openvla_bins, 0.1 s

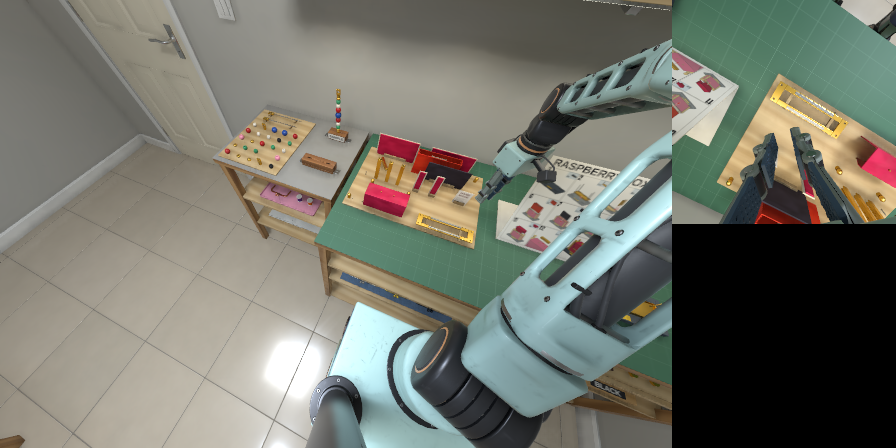R 454 -88 674, 1 51 86, -92 34 -18, 22. Base. Camera 720, 0 -52 -85

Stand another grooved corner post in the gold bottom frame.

111 116 135 128 122 118 40 128 128 128
